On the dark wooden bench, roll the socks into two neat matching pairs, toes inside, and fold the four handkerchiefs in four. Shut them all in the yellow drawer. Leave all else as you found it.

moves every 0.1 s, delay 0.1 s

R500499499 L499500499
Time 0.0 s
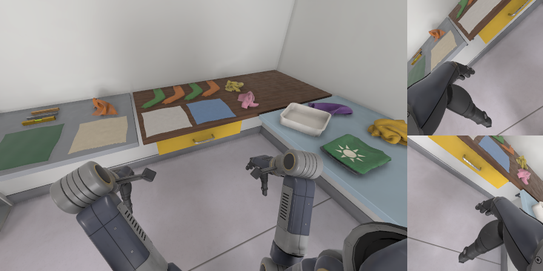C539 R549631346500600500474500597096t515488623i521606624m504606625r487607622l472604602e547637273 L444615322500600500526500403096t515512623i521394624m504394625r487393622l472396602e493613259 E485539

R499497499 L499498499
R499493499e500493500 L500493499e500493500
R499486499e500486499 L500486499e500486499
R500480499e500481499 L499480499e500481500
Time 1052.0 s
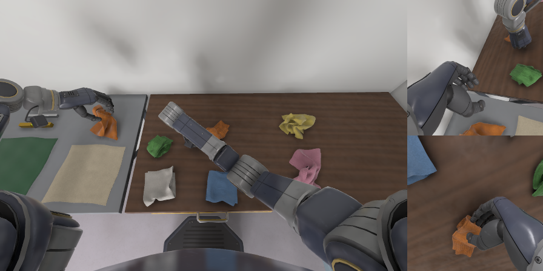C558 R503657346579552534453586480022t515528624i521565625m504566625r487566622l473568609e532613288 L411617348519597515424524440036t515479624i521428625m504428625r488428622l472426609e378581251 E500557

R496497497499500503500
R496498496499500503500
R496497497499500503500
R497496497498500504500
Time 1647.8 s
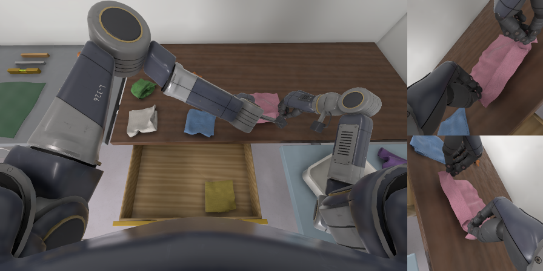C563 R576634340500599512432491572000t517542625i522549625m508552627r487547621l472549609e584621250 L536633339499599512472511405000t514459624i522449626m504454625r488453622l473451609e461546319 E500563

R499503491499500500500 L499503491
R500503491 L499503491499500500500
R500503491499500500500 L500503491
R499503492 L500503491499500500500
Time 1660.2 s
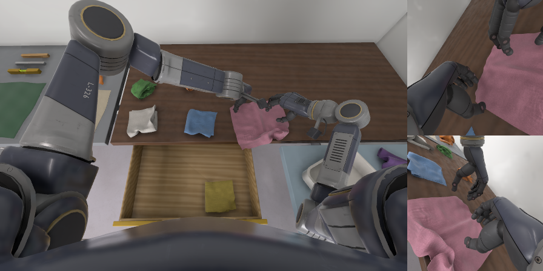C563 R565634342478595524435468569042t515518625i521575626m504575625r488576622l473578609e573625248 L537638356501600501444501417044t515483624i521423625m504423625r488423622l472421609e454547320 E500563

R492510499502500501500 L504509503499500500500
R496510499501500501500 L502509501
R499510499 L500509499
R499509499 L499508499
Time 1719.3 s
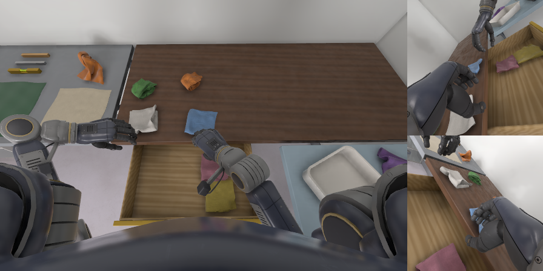C563 R502632306485595527448470580033t515523624i521571625m504571625r488572622l472574609e564619211 L439625308533594509409534476042t515482624i521424625m504425625r488424621l472423609e419620237 E500563

R500501503507514503500
R500502503507513502500
R500503503506512502500
R500502503505511502500
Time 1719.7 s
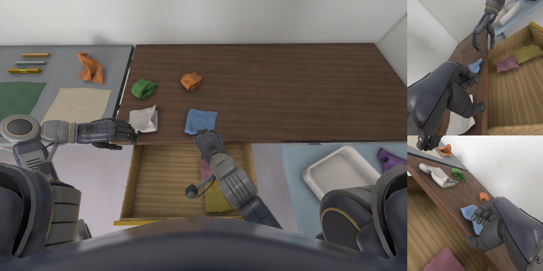C563 R502633307488592538466460585033t515523624i521571625m504571625r488572622l472574609e561614203 L439625308533594509409534476042t515482624i521424625m504425625r488424621l472423609e419620237 E500563

R501502504505511502500
R501503504505510501500
R500503503505509501500e486492490
R500503503505509502500
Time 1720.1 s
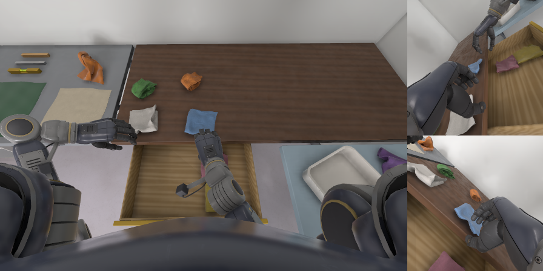C563 R502634310493588546480453586033t515523624i521571625m504571625r488572622l472574609e554611198 L439625308533594509409534476042t515482624i521424625m504425625r488424621l472423609e419620237 E500563

R500503503504508502500
R500503503504507501500
R501504503504507501500
R501504502503506501500
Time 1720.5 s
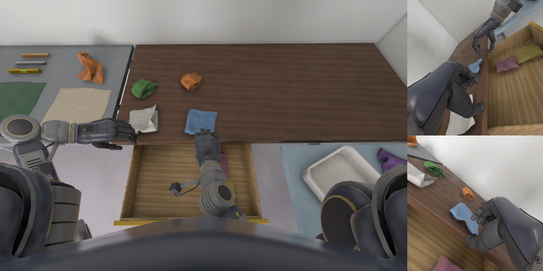C563 R501636311497585552491448585033t515523624i521571625m504571625r488572622l472574609e549609197 L439625308533594509409534476042t515482624i521424625m504425625r488424621l472423609e419620237 E500563

R500503502503506501500
R500503503503506501500
R500503503503506501500
R501502501502504501500
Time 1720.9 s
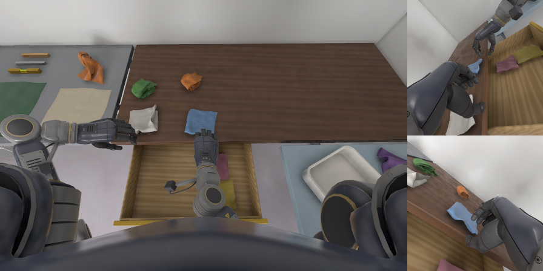C563 R501637313500583556499444583033t515523624i521571625m504571625r488572622l472574609e549611199 L439625308533594509409534476042t515482624i521424625m504425625r488424621l472423609e419620237 E500563

R501500500
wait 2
Rt500501500i500499500m500498500r500498500l500497500
R500501500t500504500i500496500m500495500r500495500l500495500
R500502501500501500500
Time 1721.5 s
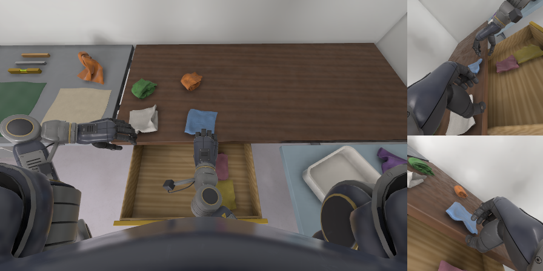C563 R501637313501582557501443582032t515523624i521570625m504570625r488571622l472572609e549611199 L439625308533594509409534476042t515482624i521424625m504425625r488424621l472423609e419620237 E500563

R499502502501501500500t500505499m500498499
R499502502501501500500t500499500m500499500
R498502502501501500500t500505499i500497499m500498499
R498502502501502500500t501515496i500492498m500495499
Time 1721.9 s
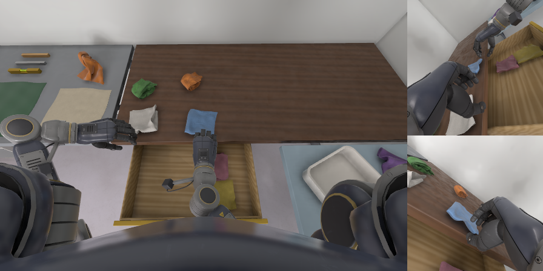C563 R501638314502582557502443582025t515527624i521567625m504567625r488567622l472569609e548613201 L439625308533594509409534476042t515482624i521424625m504425625r488424621l472423609e419620237 E500563

R499503503501502500500t500499500i500501500m500500501
R499503504501502500500t500495502i500503501m500502501
R499503504502502500500
R499502503e497502504
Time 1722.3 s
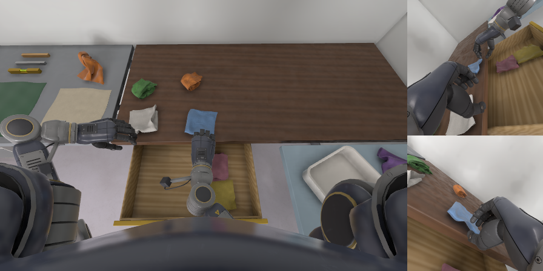C563 R500640316504581559504441581022t515529624i521566625m504566625r488567622l472569609e547614204 L439625308533594509409534476042t515482624i521424625m504425625r488424621l472423609e419620237 E500563

R498503503501501500500e496502503
R499503503501502501500
R499502504501502500500
R499502504502502500500
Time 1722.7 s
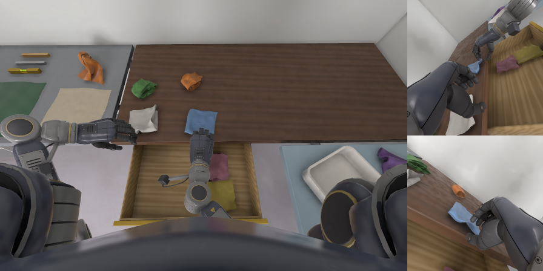C563 R499641318505580560506440580024t515527625i521566625m504566625r488567622l472569609e546616206 L439625308533594509409534476042t515482624i521424625m504425625r488424621l472423609e419620237 E500563

R499502504502502500500
R499502504501502500500
R500502504501502500500
R500502504501502500500
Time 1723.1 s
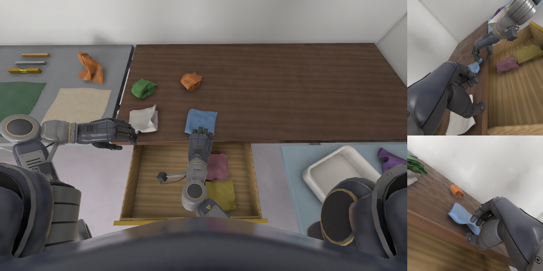C563 R498642320507578562509438578024t515527625i521566625m504566625r488567622l472569609e545617209 L439625308533594509409534476042t515482624i521424625m504425625r488424621l472423609e419620237 E500563

R500502505501502500500
R500502505502502500500
R501501505502502500500
R501501504
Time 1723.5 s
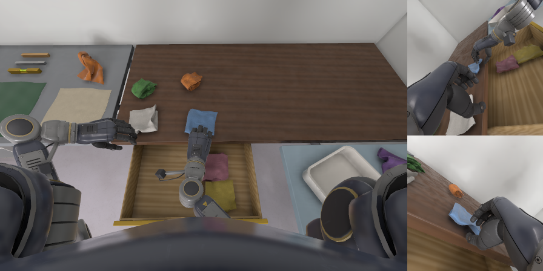C563 R498643322510577563511436576024t515527625i521566625m504566625r488567622l472569609e544619212 L439625308533594509409534476042t515482624i521424625m504425625r488424621l472423609e419620237 E500563

R501501504500501500500
R501501504
R501500505
R501500505
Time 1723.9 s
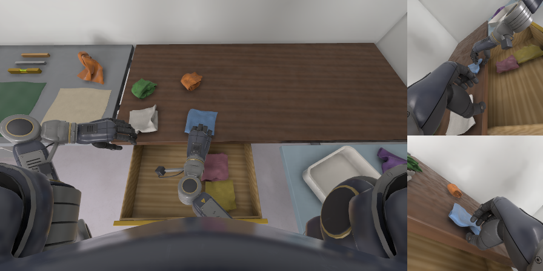C563 R498643324511577563512436576024t515527625i521566625m504566625r488567622l472569609e543619214 L439625308533594509409534476042t515482624i521424625m504425625r488424621l472423609e419620237 E500563

R502501505501500501500
R502501505
R502500505500500500500
R502500505
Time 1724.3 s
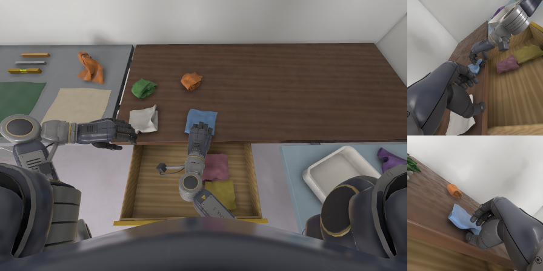C563 R498644327510576564512436575024t515528625i521566625m504566625r488567622l472569609e543620216 L439625308533594509409534476042t515482624i521424625m504425625r488424621l472423609e419620237 E500563

R502500505
R502500505
R502500504t499499499
R501500504
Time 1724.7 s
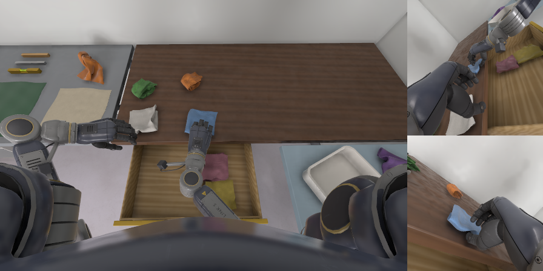C563 R499644329510577563512436576023t515528625i521566625m504566625r488567622l472569609e543621217 L439625308533594509409534476042t515482624i521424625m504425625r488424621l472423609e419620237 E500563

R501500505
R502500504t500499500
R502500503
R502499503t500499501e496499501
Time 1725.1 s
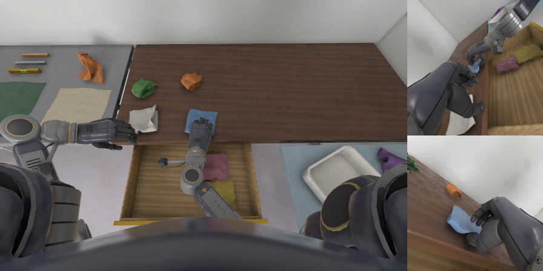C563 R499644331510577563512436576024t515528624i521566625m504566625r488567622l472569609e542621219 L439625308533594509409534476042t515482624i521424625m504425625r488424621l472423609e419620237 E500563

R501499503
R501500502
Rt501500501
R501500500
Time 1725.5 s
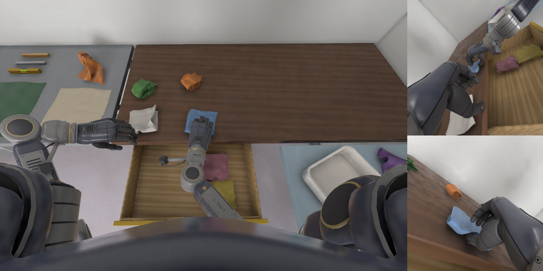C563 R499644333510577563512436576024t515528624i521566625m504566625r488567622l472569609e541621219 L439625308533594509409534476042t515482624i521424625m504425625r488424621l472423609e419620237 E500563

R501500500
Rt500498500
R501500500
R501500501
R501499502
R502499502t500498500
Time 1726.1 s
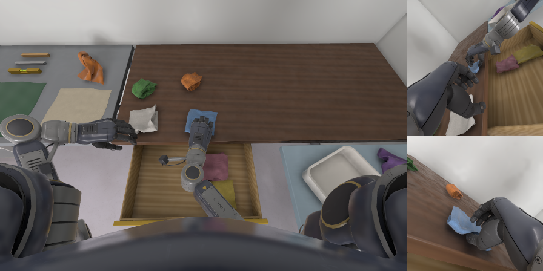C563 R499644333510577563512436576023t515528625i521566625m504566625r488567622l472569609e541621219 L439625308533594509409534476042t515482624i521424625m504425625r488424621l472423609e419620237 E500563

R502499503t500498500
R502499503
R501499502
hold
